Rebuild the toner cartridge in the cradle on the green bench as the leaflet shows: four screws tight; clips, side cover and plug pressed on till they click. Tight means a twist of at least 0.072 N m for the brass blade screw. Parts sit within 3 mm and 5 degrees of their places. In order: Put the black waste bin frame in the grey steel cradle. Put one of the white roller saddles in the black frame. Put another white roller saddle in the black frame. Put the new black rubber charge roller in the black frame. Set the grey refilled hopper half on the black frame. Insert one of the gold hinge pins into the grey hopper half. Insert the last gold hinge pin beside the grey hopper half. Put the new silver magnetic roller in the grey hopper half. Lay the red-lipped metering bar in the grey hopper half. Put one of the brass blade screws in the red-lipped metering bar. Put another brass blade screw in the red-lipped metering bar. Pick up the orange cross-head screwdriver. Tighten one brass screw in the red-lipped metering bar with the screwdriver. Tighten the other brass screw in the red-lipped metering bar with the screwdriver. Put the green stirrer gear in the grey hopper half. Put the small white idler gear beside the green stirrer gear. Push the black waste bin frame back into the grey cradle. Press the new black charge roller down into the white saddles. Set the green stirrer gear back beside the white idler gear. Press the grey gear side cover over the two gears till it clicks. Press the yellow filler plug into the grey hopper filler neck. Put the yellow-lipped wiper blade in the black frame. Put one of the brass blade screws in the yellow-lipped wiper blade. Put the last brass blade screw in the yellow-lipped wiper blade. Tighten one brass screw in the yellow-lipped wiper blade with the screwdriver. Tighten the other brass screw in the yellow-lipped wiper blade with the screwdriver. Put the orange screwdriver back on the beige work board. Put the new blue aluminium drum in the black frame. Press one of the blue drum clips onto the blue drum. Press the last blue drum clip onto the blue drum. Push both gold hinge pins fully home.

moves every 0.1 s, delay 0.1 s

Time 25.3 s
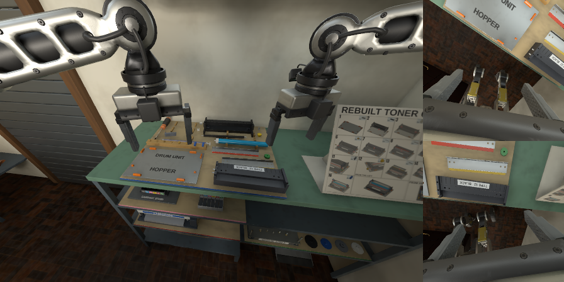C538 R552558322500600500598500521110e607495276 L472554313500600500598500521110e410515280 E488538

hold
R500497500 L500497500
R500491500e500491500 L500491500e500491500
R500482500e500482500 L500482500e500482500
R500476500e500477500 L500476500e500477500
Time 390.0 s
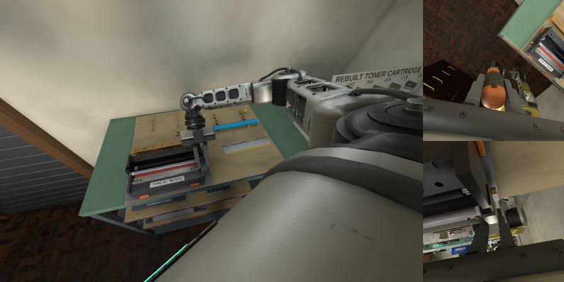C552 R494608306518564425597501524019e552553336 L406537250500600500579500561033e384508187 E462551

R500506498
R500504499
R500502500500500500500
R500500500500500500510
R500499500500500500507
hold
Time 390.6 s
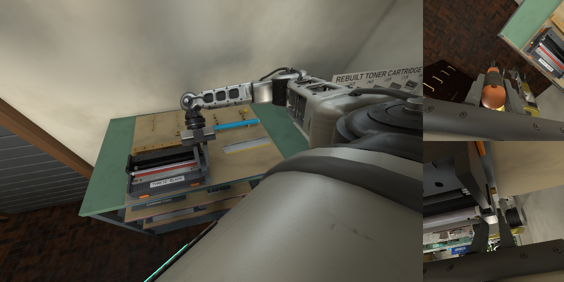C552 R494608306518564425597500524027e552553335 L406536250500600500579500561033e384508186 E462551

hold
hold
hold
R499494504
R499486508
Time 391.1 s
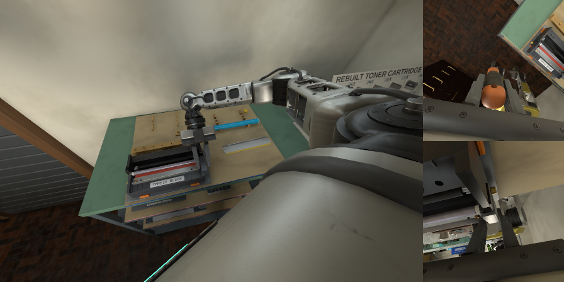C552 R494607306518564425597500524026e552552335 L406536250500600500579500561033e384508186 E462551

R498477508
R498471506
R499474504
R500482502
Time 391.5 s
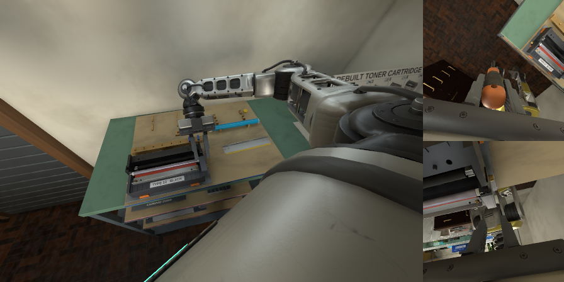C552 R493596309518564425597500524026e553548337 L406537250500600500579500561033e384508187 E462551

R500491500
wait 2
R500500500
B500500501
B500500510
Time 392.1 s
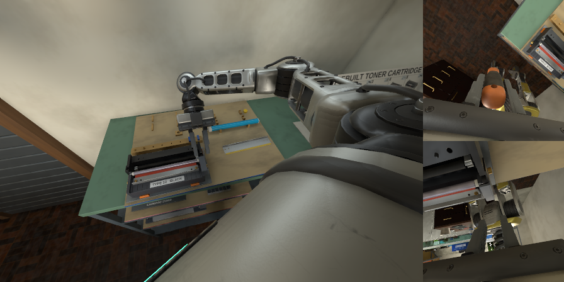C552 R493594309518564425597500524026e553547337 L406537250500600500579500561033e384508186 E462551

B500500527
L499500499 B500500544
R499500499 B500500557
B500500563
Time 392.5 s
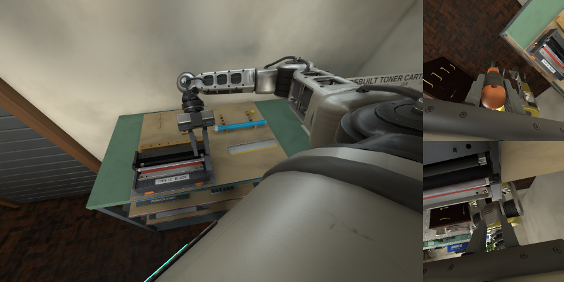C552 R493594309518564425597501524026e550547338 L406537250500600500579500561033e385508183 E462551

B500500561
B500500553
B500500539
B500500521
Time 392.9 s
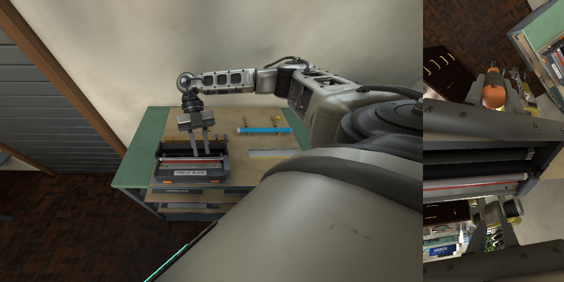C552 R493594309518564425597500524026e552548337 L406537250500600500579500561033e385508185 E462551

hold
R501500501 L501499501
hold
L500500500
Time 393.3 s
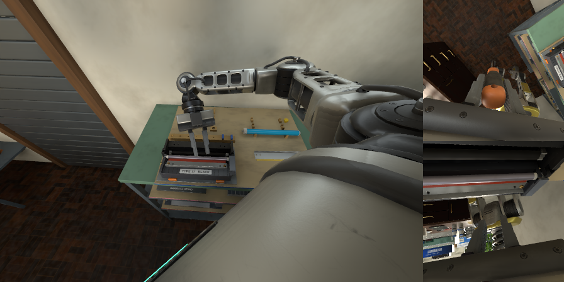C552 R493594309518564425597500524026e553547337 L406536250500600500579500561033e384508186 E462551

hold
hold
R501500501500501500506
R508502505503505499500
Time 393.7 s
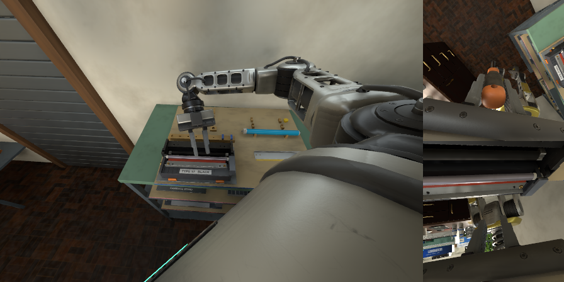C552 R493594309518564425597500524032e553547337 L406537250500600500579500561033e384508186 E462551

R516504510506510499500
R528507517509518499500
R538510524511525498500
R545511529512530498500
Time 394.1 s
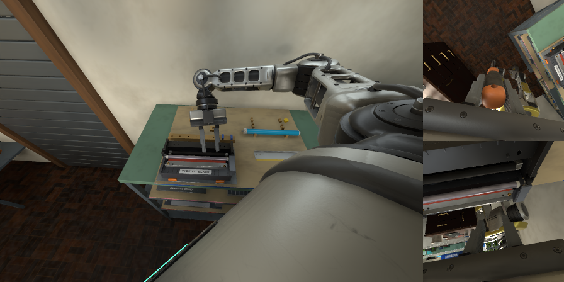C552 R504597316501572431600497499032e571543333 L406537250500600500579500561033e384508186 E462551

R547510531511532499500
R548510532510534500500
R549511533509534501500
R549510533509534501500
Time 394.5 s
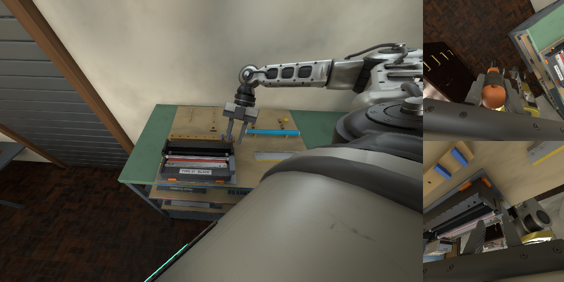C552 R525601330471582450587500451032e596533317 L406537250500600500579500561033e384508186 E462551

R550510534508534502500
R550509534505534504500
R550508534503534507500e519485470
R550508534502534509500
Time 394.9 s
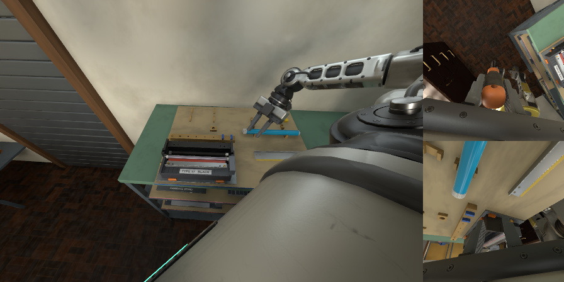C552 R546605344448582477552510415032e607524303 L406537250500600500579500561033e384508186 E462551

R550508534500533512500
R551508534499532513500
R550507535499533514500
R551506534498533515500
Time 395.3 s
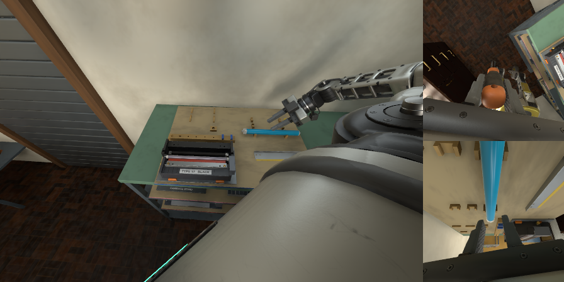C552 R568608359429570507503514401032e609524299 L406537250500600500579500561033e384508186 E462551

R550506533497531516500
R541505529498525515500
R533504523499519513500
R528502519498516511500
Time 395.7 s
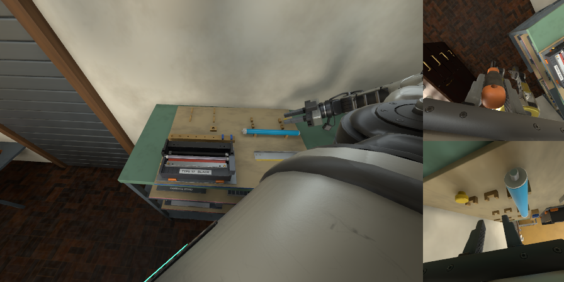C552 R587611371423555533464506407032e605531306 L406537250500600500579500561033e384508186 E462551

R524501517498513510500
R518501513499510508500
R509501508
R502501503500502502500
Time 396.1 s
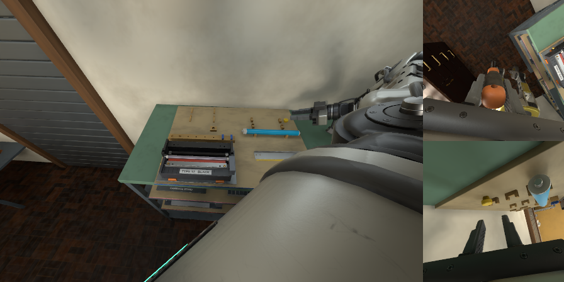C552 R594611376423547543451500413032e598537315 L406537250500600500579500561033e384508186 E462551

R500500500
hold
R499502500
R496509504
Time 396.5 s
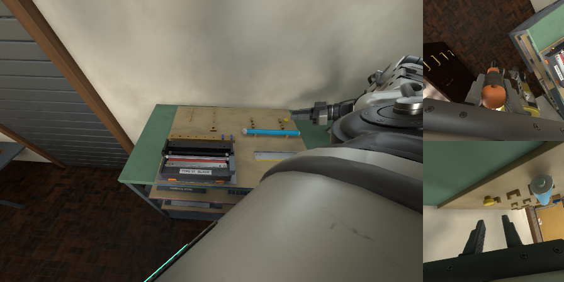C552 R594611376423547543451500413032e598538315 L406537250500600500579500561033e384508186 E462551

R494517506
R493520505e490522504
R494517504e495519499
R497510502
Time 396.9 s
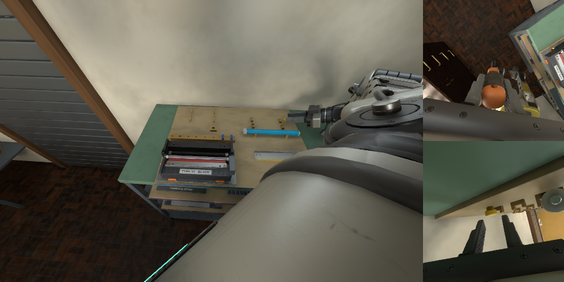C552 R592618378423547543451500413032e594546317 L406537250500600500579500561033e384508186 E462551

hold
hold
R501500500500500500468
hold
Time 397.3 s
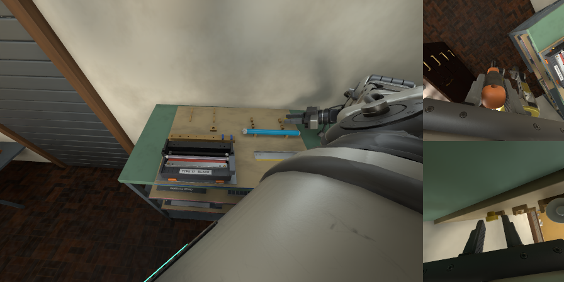C552 R592619379423547543451500413027e593548317 L406537250500600500579500561033e384508186 E462551

R500500500
hold
hold
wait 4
Re504498496
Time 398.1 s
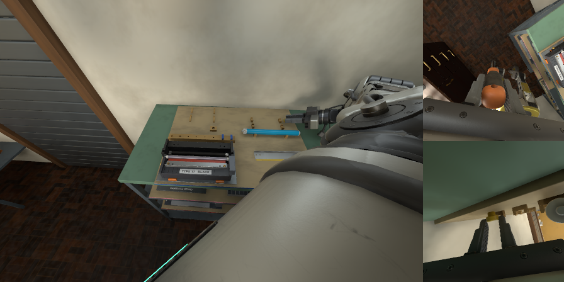C552 R592619379423547543451500413020e593548317 L406537250500600500579500561033e384508186 E462551

hold
hold
Re504499495
hold
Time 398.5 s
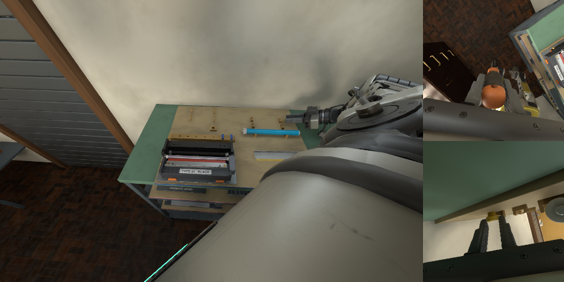C552 R591619379423547543451499413020e595547315 L406536250500600500579500561033e384508186 E462551

Re504500495
hold
Re503500495
hold
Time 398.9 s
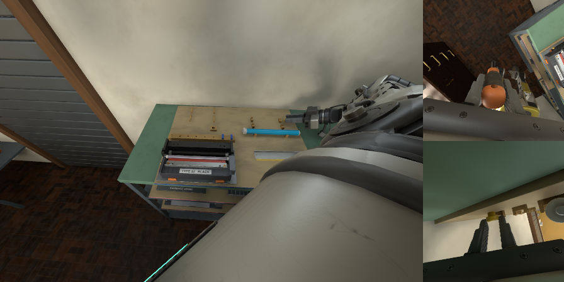C552 R591619379423547543451500413020e596547314 L406536250500600500579500561033e384508186 E462551

R500500500e503499494
Re503500494
hold
Re502502496
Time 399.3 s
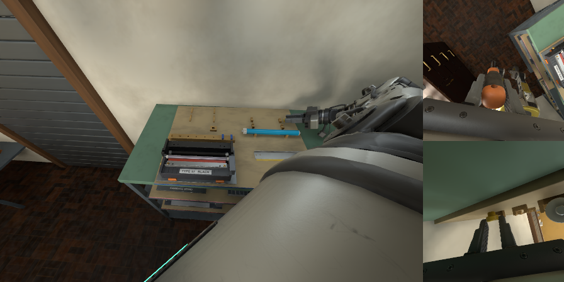C552 R592619379423547543451500413020e598548312 L406536250500600500579500561033e384508186 E462551

R500499501
R500491500
R497480499501500499500
R490470495
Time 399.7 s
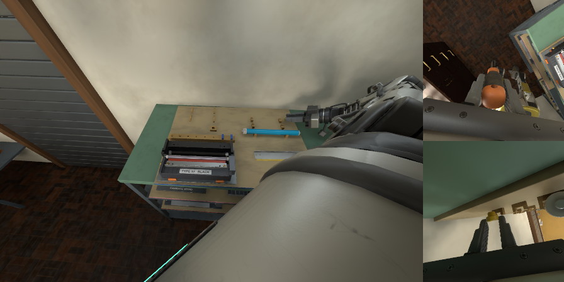C552 R591615379423547544451500413020e600542312 L406536250500600500579500561033e384508186 E462551

R482464492500500499500
R475462489500500497500
R468462485499500495500
R461466482499500493500e489436493
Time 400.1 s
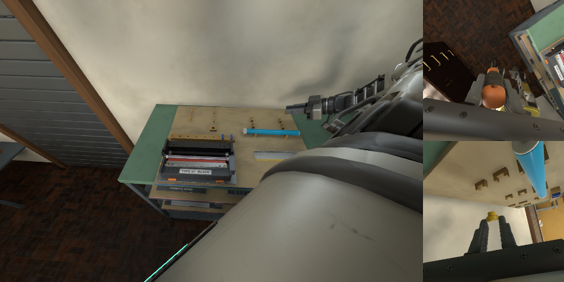C552 R581600374426551544450503413020e601515310 L406536250500600499579500561033e384508186 E462551

R453478478499500489500
R446490475499499484500
R443498474499499482500
R445502473498499481500e502482482
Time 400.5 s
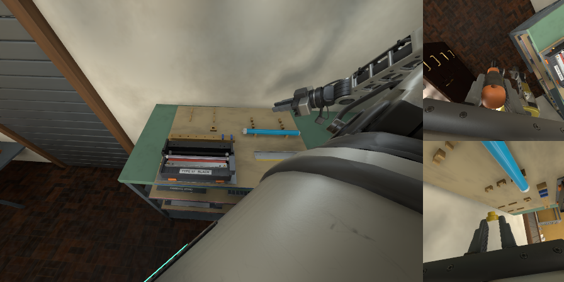C552 R559594365439566544452513413020e596495305 L406536250500600500579500561033e384508187 E462551

R448504474498499481500e513500482
R451504475498499482500e518517488
R452504476498499482500e515529501
R453502478499500482500e507537516
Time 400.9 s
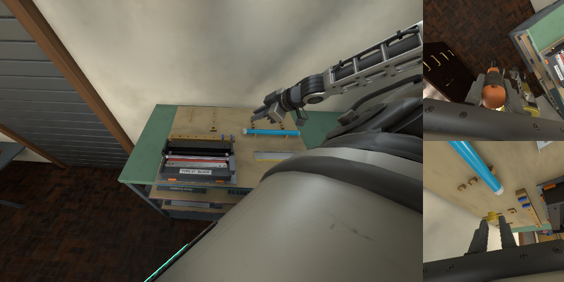C552 R537595354458580542458523412020e602501300 L406537250500600500579500561033e384508187 E462551

R457502479498500483500
R464502482499500486500
R468502484499499487500
R469502485498500488500
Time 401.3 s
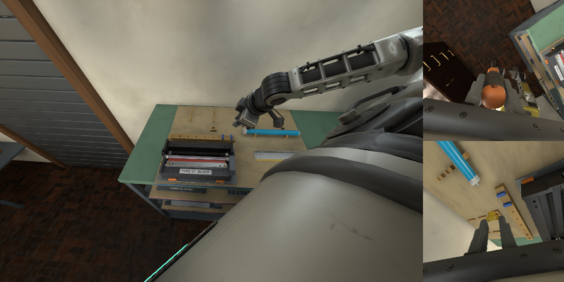C552 R520595346476588540465530411020e601523312 L406537250500600500579500561033e384508186 E462551

R468502484497500487500e466591527
R466502483497499487500e449583526
R463501482496499486500e434568526
R459502479495499485500e422546526
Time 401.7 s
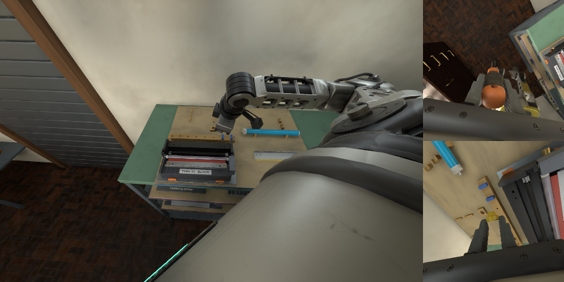C552 R506596339492593535471531410020e581557323 L406536250500600500579500561033e384508186 E462551

R454501477495498484500e416519528
R452500476495498483500e416494528
R453499476494498484500e421476523
R453499476494498484500e423467515
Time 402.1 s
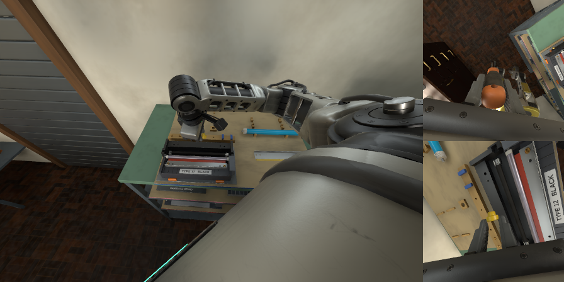C552 R486596329515595528481530406020e546557334 L406537250500600500579500561033e384508186 E462551

R450499475493498483500e418466503
R446501473493498482500e416467490
R445504473493497483500e417469477
R448513474495498486500e425474467
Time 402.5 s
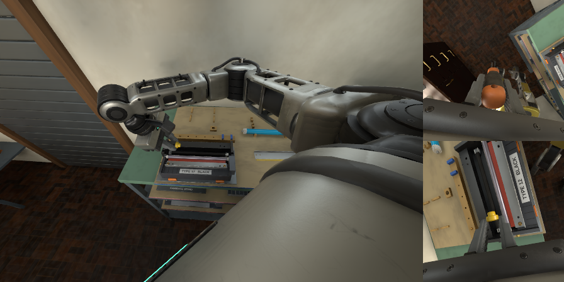C552 R464597318539590519492524403020e510543331 L406537250500600500579500561033e384508186 E462551

R451526477496499491500e436484460
R460536482498499496500e451498460
R473541486499499499500e470514467
R489538490e486519480
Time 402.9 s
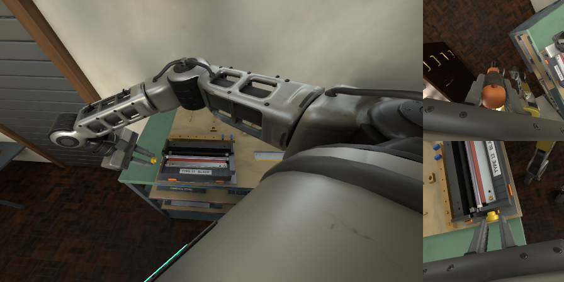C552 R447610310548586517495522403020e488542314 L406537250500600500579500561033e384508187 E462551

R503528495
R508517499499500501500
hold
R501502499
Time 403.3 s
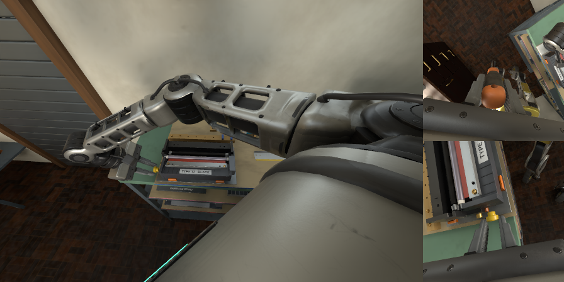C552 R448618308547586516495521402020e489546313 L406537250500600500579500561033e384508186 E462551

hold
hold
R504501499
R507501499500500499500
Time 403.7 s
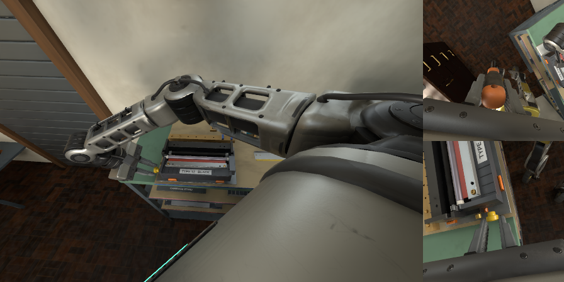C552 R449618308547587516495521402020e489546314 L406537250500600500579500561033e384508186 E462551

hold
hold
hold
R501500499
R502499498
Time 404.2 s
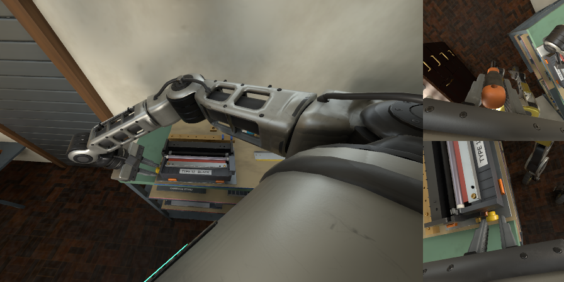C552 R450618308548586516495521402020e490546314 L406537250500600500579500561033e384508186 E462551

R502499499
hold
hold
hold
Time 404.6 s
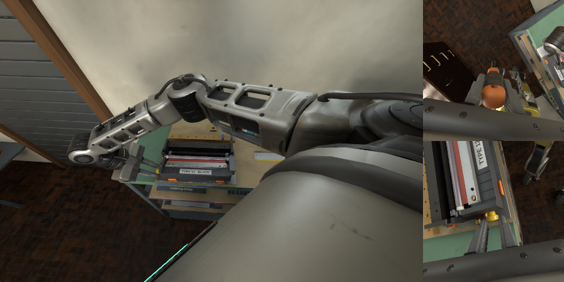C552 R451618308548586516495521402020e490546315 L406537250500600500579500561033e384508186 E462551

R501500500
R503500500
R506500500
R507500499
R507500500
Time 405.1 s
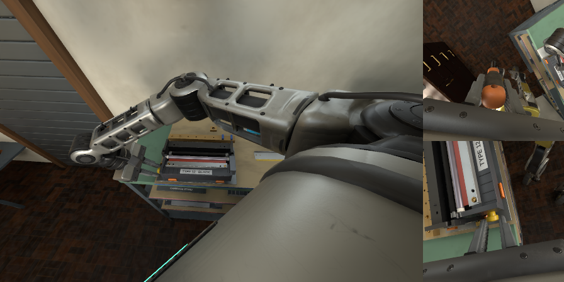C552 R452618307548586516495521402020e492546316 L406537250500600500579500561033e384508186 E462551

R507501500
R509501500
R511501500
R511501500500500498500
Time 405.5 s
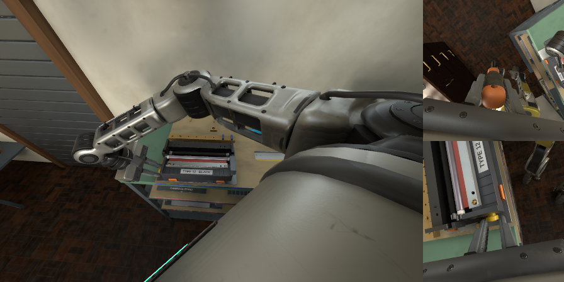C552 R454618307546587516495521402020e494546318 L406537250500600500579500561033e385508186 E462551

hold
R508501500
hold
hold
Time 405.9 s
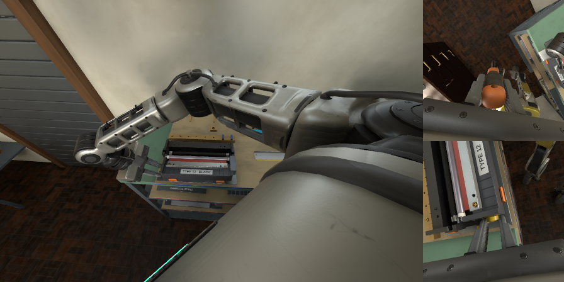C552 R454618307546587517496521402020e494546319 L406537250500600500579500561033e385508186 E462551

R503501501500500499500
R500501501500500500510
R499501501500500500505
hold
hold
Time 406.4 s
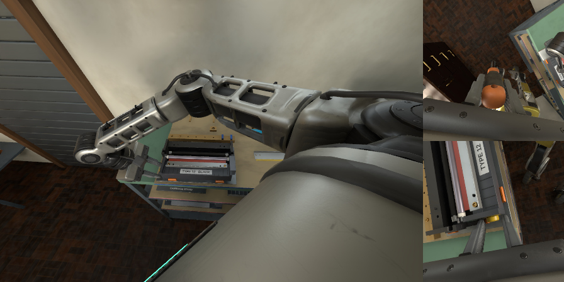C552 R453618308546587517495521402030e493546318 L406537250500600500579500561033e384508186 E462551

hold
hold
hold
hold
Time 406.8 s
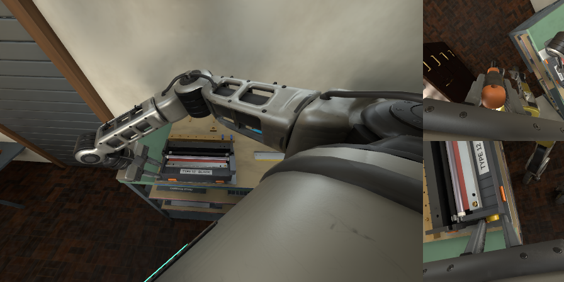C552 R454618308546587517496521402025e493546318 L406537250500600500579500561033e384508186 E462551

hold
hold
R496491498
R494481497501502501500
R501466499504510503500e505478510
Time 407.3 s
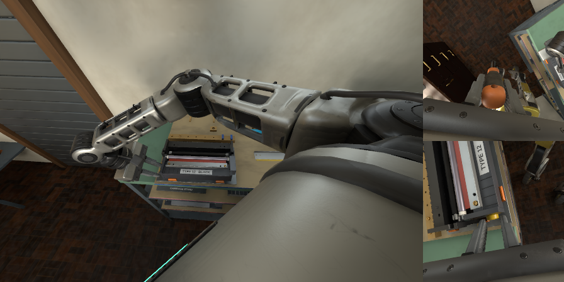C552 R452614307546587517494522403025e493544318 L406537250500600500579500561033e384508186 E462551

R511455502506519505487e516464520
R520448504508524507500e523455524
R526447505509528508500e530450523
R534451505509531508500e539457523
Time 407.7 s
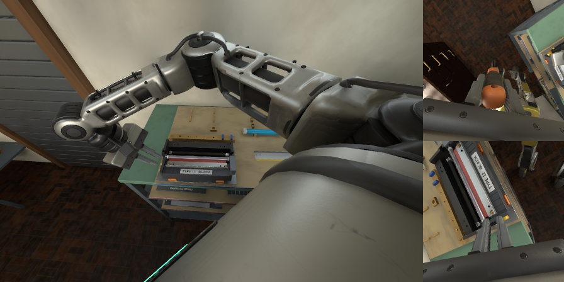C552 R459593308541590512461530413012e502526327 L406537250500600500579500561033e384508186 E462551

R542458506509533508500e549468523
R551471507509533508500e558478522
R557483507508532507500e565486519
R561493507506531506500e570493514
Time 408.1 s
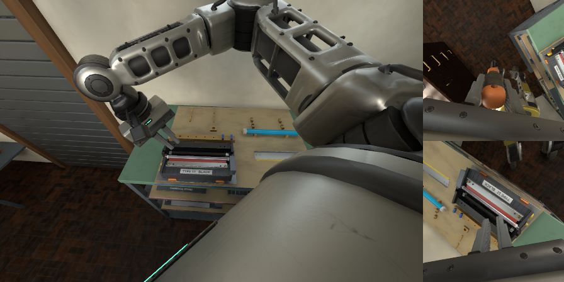C552 R480580311534594507423532445012e526516336 L406537250500600500579500561033e384508186 E462551

R562498507506531505500
R562500507506530505500
R562501507505530505500
R562501507505530505500
